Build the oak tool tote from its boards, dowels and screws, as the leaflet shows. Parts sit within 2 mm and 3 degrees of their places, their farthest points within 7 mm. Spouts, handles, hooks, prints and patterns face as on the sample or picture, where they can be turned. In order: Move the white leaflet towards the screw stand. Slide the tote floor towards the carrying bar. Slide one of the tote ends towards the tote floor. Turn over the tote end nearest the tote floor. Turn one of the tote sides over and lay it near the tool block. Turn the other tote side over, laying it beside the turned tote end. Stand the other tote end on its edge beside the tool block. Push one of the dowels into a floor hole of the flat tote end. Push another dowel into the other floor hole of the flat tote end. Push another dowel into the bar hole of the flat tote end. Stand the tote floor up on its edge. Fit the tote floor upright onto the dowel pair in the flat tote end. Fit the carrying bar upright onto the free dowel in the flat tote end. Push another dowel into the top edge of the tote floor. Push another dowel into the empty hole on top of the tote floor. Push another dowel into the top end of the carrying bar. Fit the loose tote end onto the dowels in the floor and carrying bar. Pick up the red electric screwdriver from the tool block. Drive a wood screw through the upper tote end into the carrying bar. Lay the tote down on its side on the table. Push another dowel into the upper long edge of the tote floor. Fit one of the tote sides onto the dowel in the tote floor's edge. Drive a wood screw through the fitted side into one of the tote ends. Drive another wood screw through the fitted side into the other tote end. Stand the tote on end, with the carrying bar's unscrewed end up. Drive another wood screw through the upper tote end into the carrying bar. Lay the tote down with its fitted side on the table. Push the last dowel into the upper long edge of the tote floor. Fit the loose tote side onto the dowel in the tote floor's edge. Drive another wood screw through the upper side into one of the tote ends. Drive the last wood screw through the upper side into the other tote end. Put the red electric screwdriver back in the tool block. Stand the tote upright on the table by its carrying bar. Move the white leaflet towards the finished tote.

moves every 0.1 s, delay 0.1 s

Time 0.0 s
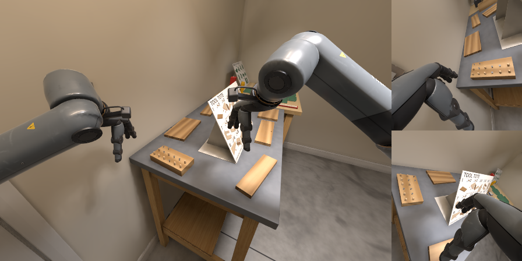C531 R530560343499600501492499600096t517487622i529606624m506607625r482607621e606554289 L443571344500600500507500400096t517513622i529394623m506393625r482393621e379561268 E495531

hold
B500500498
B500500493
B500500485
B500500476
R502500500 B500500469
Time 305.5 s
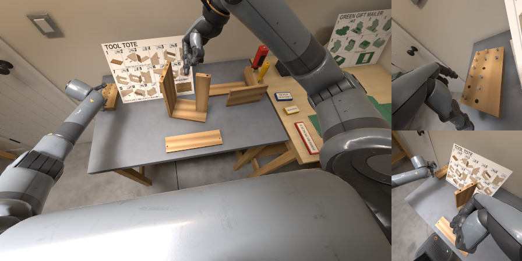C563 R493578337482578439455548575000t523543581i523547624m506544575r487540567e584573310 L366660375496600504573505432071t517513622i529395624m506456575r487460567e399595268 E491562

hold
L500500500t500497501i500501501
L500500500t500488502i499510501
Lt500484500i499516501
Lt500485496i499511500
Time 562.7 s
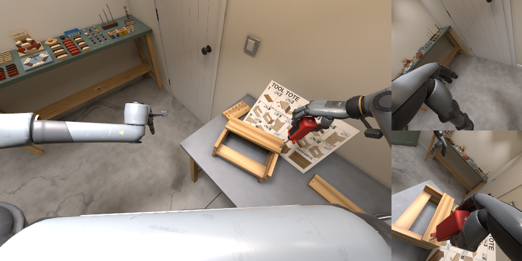C558 R597614324502600502425500566036t510521622i526572624m506573624r486543556e616587224 L446647352500600500533500406096t517511622i529396624m506396625r482396621e386558283 E498558

hold
R503512501
hold
hold
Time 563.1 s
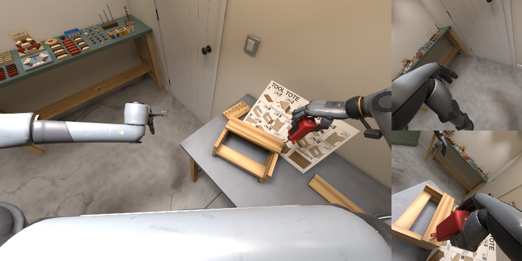C558 R597614324502600502425500566036t510521622i526572624m506573624r486543556e616587224 L446647352500600500533500406096t517511622i529396624m506396625r482396621e386558283 E498558

hold
R503512500
hold
hold
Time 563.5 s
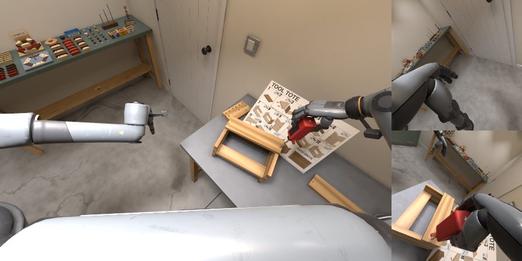C558 R597614324502600502424500566036t510521622i526572624m506573624r486543556e616587224 L446647352500600500533500406096t517511622i529396624m506396625r482396621e386558283 E498558

R502512501
hold
hold
R503512500
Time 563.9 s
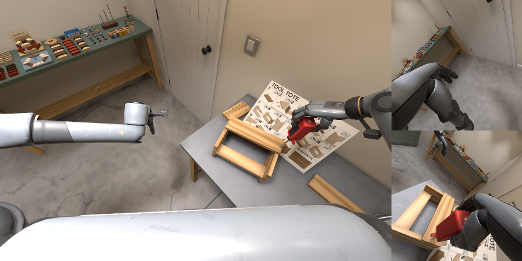C558 R597615324502600502424500566035t510521622i526572624m506573624r486543556e616587224 L446647352500600500533500406096t517511622i529396624m506396625r482396621e386558283 E498558

hold
hold
R503512501
hold
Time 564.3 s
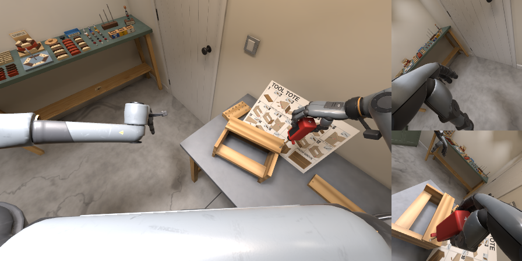C558 R597615324502600502424500565035t509521622i526572624m506573624r486543556e616587224 L446647352500600500533500406096t517511622i529396624m506396625r482396621e386558283 E498558

R502512501
hold
hold
hold
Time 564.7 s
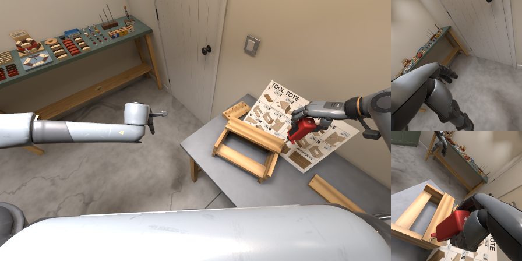C558 R597615324502600502424500565035t509521622i526572624m506573624r486543556e616587224 L446647352500600500533500406096t517511622i529396624m506396625r482396621e386558283 E498558

hold
R503512500
hold
hold
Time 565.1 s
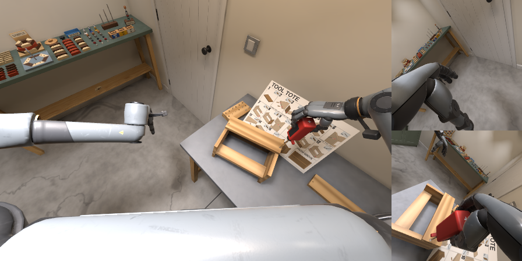C558 R597615324502600502424500565035t509521622i526572624m506573624r486543556e616587224 L446647352500600500533500406096t517511622i529396624m506396625r482396621e386558283 E498558

R503512501
hold
hold
hold
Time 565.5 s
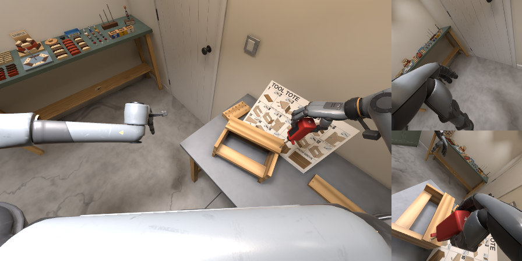C558 R597615324502600502424500565035t509521622i526572624m506573624r486543556e616587224 L446647352500600500533500406096t517511622i529396624m506396625r482396621e386558283 E498558

R502512501
hold
R503512501
hold
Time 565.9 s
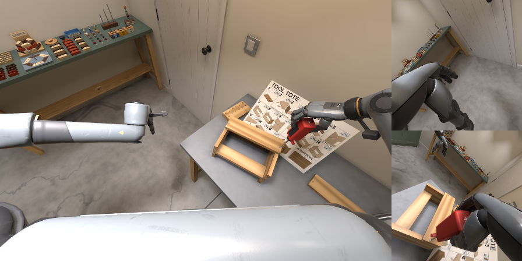C558 R597615324502600502424500565035t509520622i526572624m506573624r486544556e616587224 L446647352500600500533500406096t517511622i529396624m506396625r482396621e386558283 E498558

hold
hold
hold
hold
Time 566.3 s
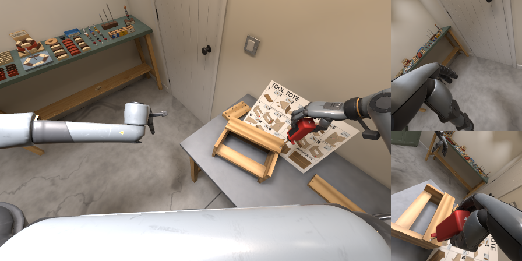C558 R597615324502600502424500565035t509520622i526572624m506573624r486544556e616587224 L446647352500600500533500406096t517511622i529396624m506396625r482396621e386558283 E498558

R503512500
hold
hold
hold
hold
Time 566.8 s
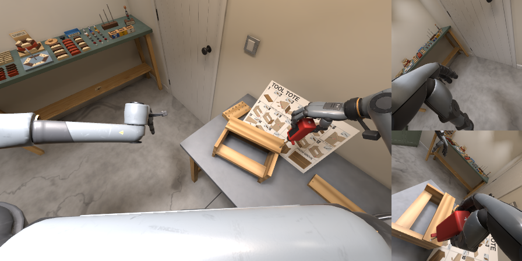C558 R597616324502600502424500565035t509520622i526572624m506573624r486544556e616587224 L446647352500600500533500406096t517511622i529396624m506396625r482396621e386558284 E498558

R503513501
hold
hold
R503509501
R503505501
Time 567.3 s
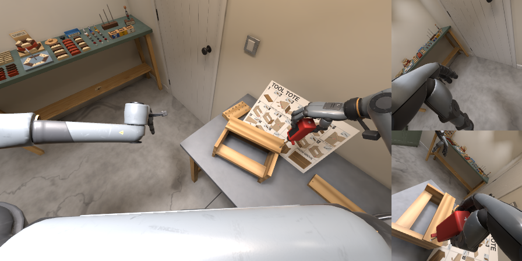C558 R597616324502600502424500565035t508520622i526572624m506572624r486544556e616587224 L446647352501600500533500406096t517511622i529396624m506396625r482396621e386558284 E498558

R502500501
R501496500
R500489500
R499485499
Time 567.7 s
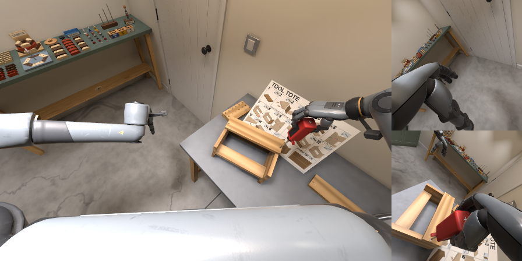C558 R597615323501600501425500566036t510520622i526572624m506573624r486543557e615587222 L445647351500600499533499406096t517511622i529396624m506396625r482396621e385558282 E498558

R499488499
hold
hold
hold
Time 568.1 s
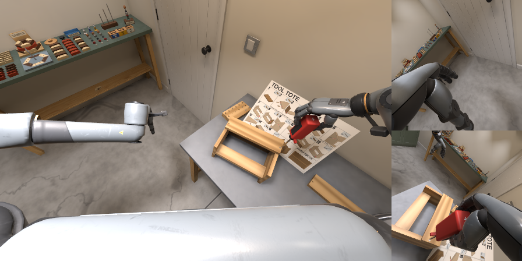C558 R597611323502600502425500566036t511520622i526572625m506573624r486543557e616586224 L445647352500600500533500406096t517511622i529396624m506396625r482396621e386558283 E498558

hold
Rt508542484
hold
hold
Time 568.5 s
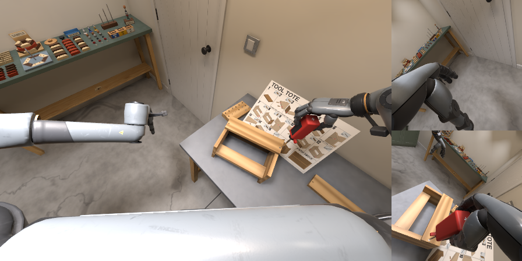C558 R597611323501600501425500566036t510520622i526572625m506573624r486543557e615586223 L445647351500600499533499406096t517511622i529396624m506396625r482396621e385558282 E498558

hold
hold
hold
hold
hold
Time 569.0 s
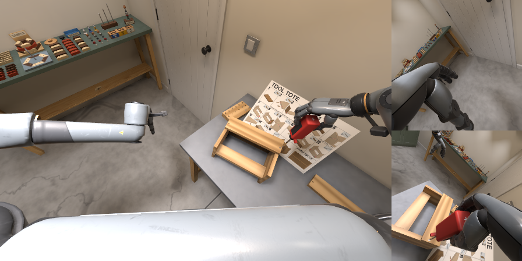C558 R597611323501600501425500566035t510520622i526572625m506573624r486543557e616586223 L445647351500600500533499406096t517511622i529396624m506396625r482396621e385558282 E498558

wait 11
Rt508541485
hold
hold
hold
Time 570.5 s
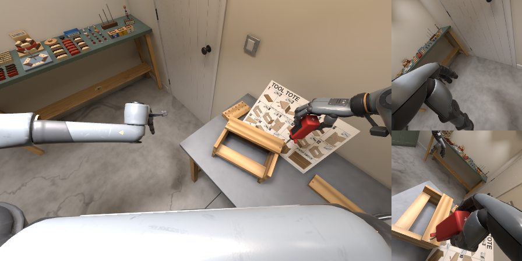C558 R597611323501600501425500566035t509520622i526572624m506573624r486543557e616586223 L445647351500600500533499406096t517511622i529396624m506396625r482396621e385558282 E498558

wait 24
Rt507541485
hold
hold
hold
hold
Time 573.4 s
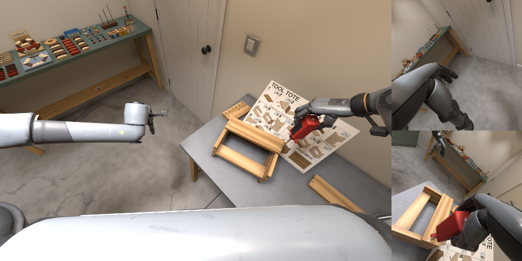C558 R597611323501600501425500566035t508520622i526572624m506573624r486543557e616586223 L445647351500600499533499406096t517511622i529396624m506396625r482396621e385558282 E498558

hold
hold
hold
hold
hold
hold
hold
hold
hold
hold
hold
hold
hold
hold
Rt509541485
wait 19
Rt510541485
hold
hold
hold
hold
hold
R498487505500502500500
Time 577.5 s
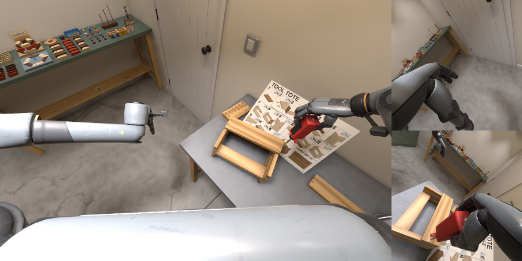C558 R597611323501600501425500566035t509520622i526572624m506573624r486543557e616586223 L445647351500600499533499406096t517511622i529396624m506396625r482396621e385558282 E498558

R497476512501504500500
R495472526501509499500
R495475538500515500500
R495479544500518500500
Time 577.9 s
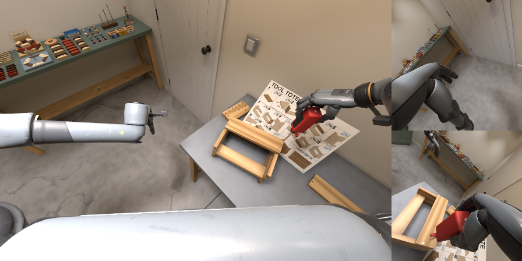C558 R596604329502600502430500571035t509520622i526572624m506573624r486543557e618584229 L445647352500600500533500406096t517511622i529396624m506396625r482396621e385558283 E498558

R495484546500519501500
R495490545501518501500
R495495545501518500500
R495498545501519500500
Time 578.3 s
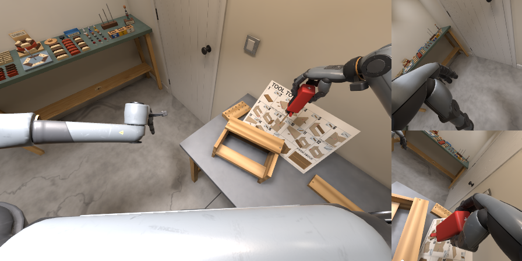C558 R594597348501600501451500587035t509520622i526572624m506573624r486543557e621577244 L445647351500600499533499406096t517511622i529396624m506396625r482396621e385558282 E498558

R495499545501519500500
R495499545501518500500
R495500545501518500500
R494500545502518500500
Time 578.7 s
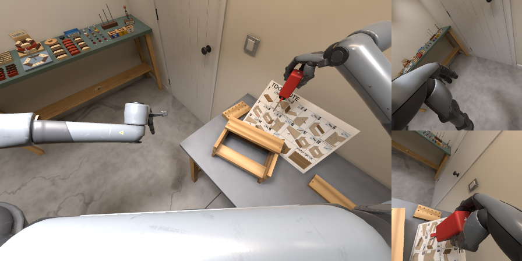C558 R592597368501600500476500597035t509520622i526572624m506573624r486543557e619574261 L445647351500600500533500406096t517511622i529396624m506396625r482396621e385558283 E498558

R494499545502518500500
R494499545501518500500
R494500544501519500500
R494503544501519500500
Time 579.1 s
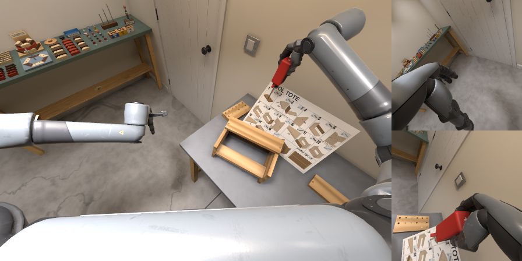C558 R590597387501600500503500600035t509520622i526572624m506573624r486543557e610575278 L445647351500600500533500406096t517511622i529396624m506396625r482396621e385558282 E498558

R494509543501517500500
R495524534501514500500
R496539524501510500500
R498548512501505500500
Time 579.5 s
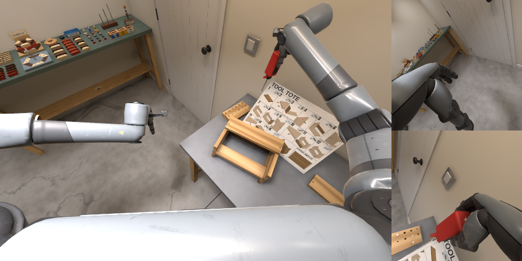C558 R588602404500600500528500596035t509520622i526572624m506573624r486543557e598575293 L445647351500600499533499406096t517511622i529396624m506396625r482396621e386558282 E498558

R499551504501502500500
R500552500500501500500
R499549500
R499540500
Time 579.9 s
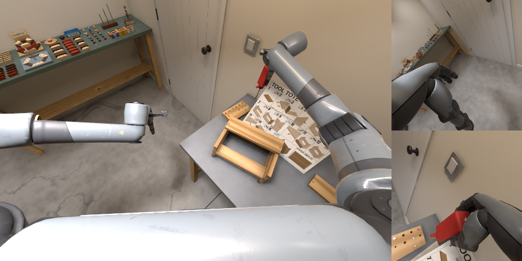C558 R588623408500600501533500594035t509520622i526572624m506573624r486543557e591582295 L445647351500600500533499406096t517511622i529396624m506396625r482396621e385558282 E498558

R498529500
R499514500501501499500
hold
hold
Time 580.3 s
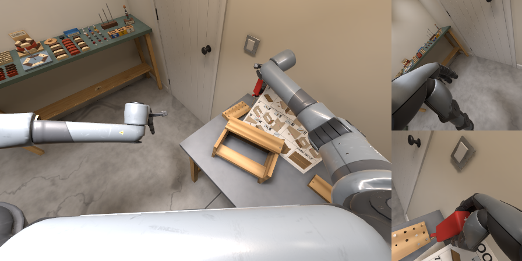C558 R587636408500600501533499594035t509520622i526572624m506573624r486543557e588586294 L445647351500600499533499406096t517511622i529396624m506396625r482396621e385558282 E498558

R500498499
hold
hold
hold
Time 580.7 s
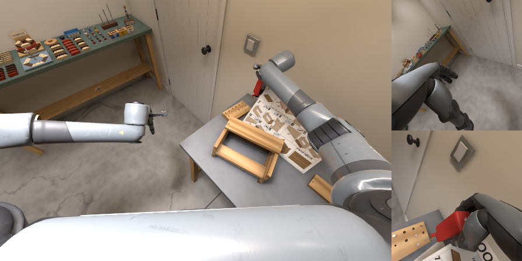C558 R587636409501600501534499594035t509520622i526572624m506573624r486543557e588586295 L445647351500600500533499406096t517511622i529396624m506396625r482396621e385558283 E498558

hold
hold
R495501500
R491504502
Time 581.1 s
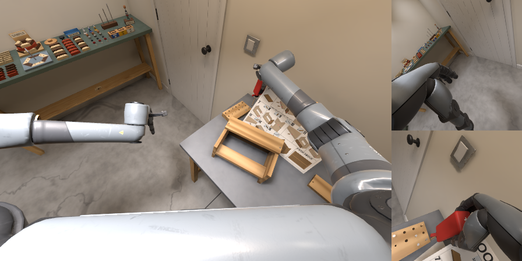C558 R587637409501600501534499594035t509520622i526572624m506573624r486543557e588586294 L445647351500600499533499406096t517511622i529396624m506396625r482396621e385558282 E498558

R492503502
hold
hold
hold
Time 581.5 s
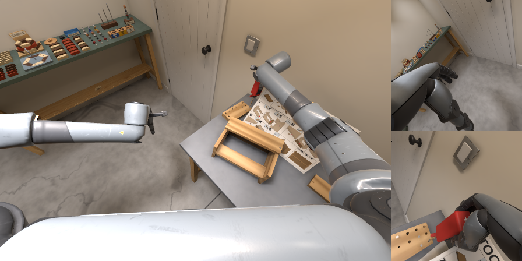C558 R585638409501600501534499594035t509520622i526572624m506573624r486543557e586586295 L446647351500600499533499406096t517511622i529396624m506396625r482396621e386558282 E498558

hold
hold
hold
R500498500
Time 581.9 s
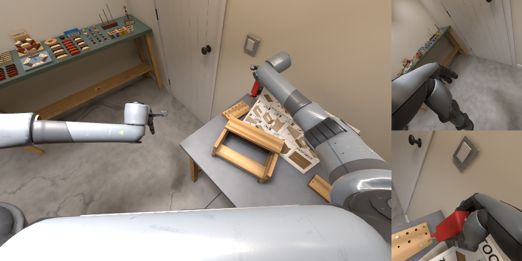C558 R585638410501600501534499594035t509520622i526572624m506573624r486543557e586586295 L445647351500600499533499406096t517511622i529396624m506396625r482396621e385558282 E498558

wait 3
R500498499
hold
hold
R499502499
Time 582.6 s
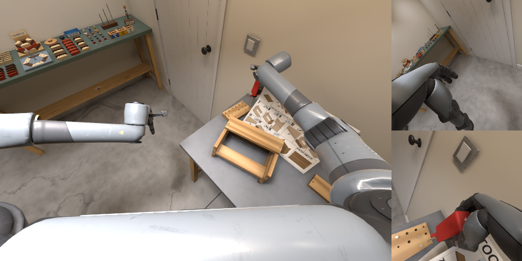C558 R585638410501600501534499594035t509520622i526572624m506573624r486543557e586586295 L445647351500600499533499406096t517511622i529396624m506396625r482396621e385558282 E498558

R499506499
R499507499
R500505499t509541485m500479491
R500504499
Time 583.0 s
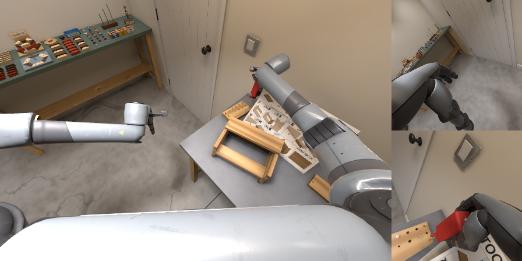C558 R585640409501600501534499594035t509520622i526572624m506573624r486543557e585587295 L445647351500600499533499406096t517511622i529396624m506396625r482396621e385558282 E498558

R500504499
R499504499
hold
R500504500
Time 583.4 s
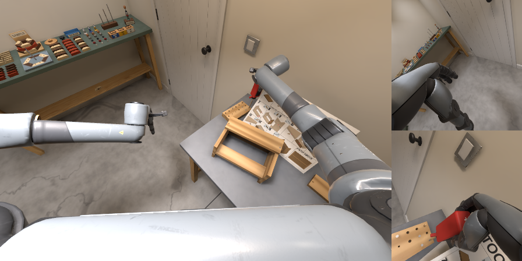C558 R585641410501600502534498594035t509520622i526572624m506573624r486543556e585587296 L446647352500600500533500406096t517511622i529396624m506396625r482396621e386558283 E498558

hold
hold
hold
hold
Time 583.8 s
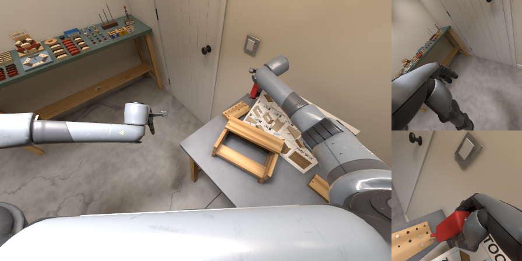C558 R585642410501600501534499594035t509520622i526572624m506573624r486543556e585587296 L445647351500600500533499406096t517511622i529396624m506396625r482396621e385558283 E498558

hold
hold
hold
R500498500
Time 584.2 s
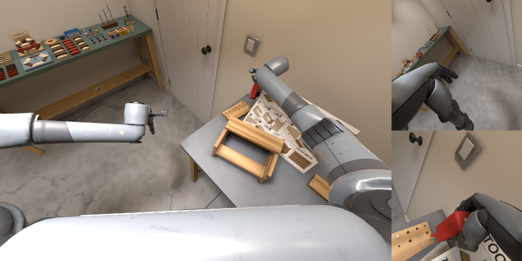C558 R585642410501600501534498594035t509520622i526572624m506573624r486543556e585587296 L446647352500600500533499406096t517511622i529396624m506396625r482396621e386558283 E498558

R500494500
R500489500
R500485500e506493500
R500483499
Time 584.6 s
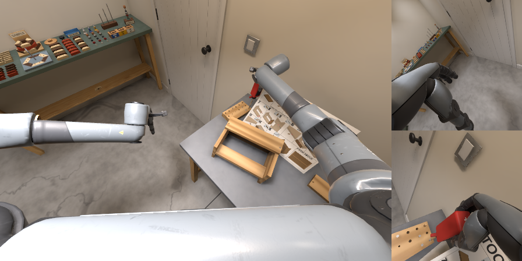C558 R585640409501600501534499594035t509520622i526572624m506573624r486543557e585587295 L445647351500600499533499406096t517511622i529396624m506396625r482396621e385558282 E498558

R500483499
R500484499
R500485500
R500490500
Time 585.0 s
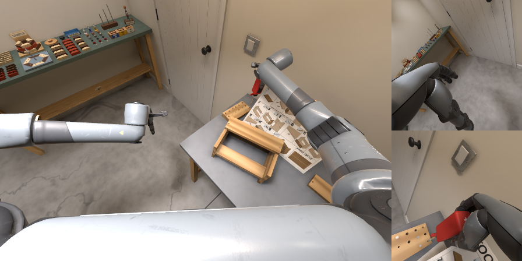C558 R585634409501600501534499594035t509520622i526572624m506573624r486543557e587585295 L445647351500600500533499406096t517511622i529396624m506396625r482396621e385558283 E498558

hold
hold
hold
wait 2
R499499500
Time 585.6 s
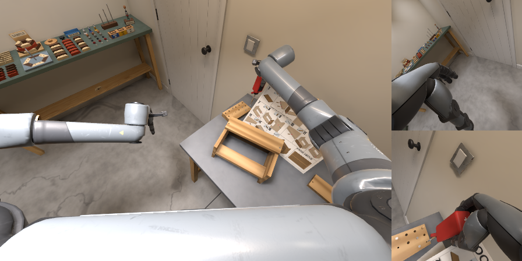C558 R585632409501600501534499594035t509520622i526572624m506573624r486543557e588584295 L445647351500600499533499406096t517511622i529396624m506396625r482396621e385558282 E498558

hold
hold
hold
hold
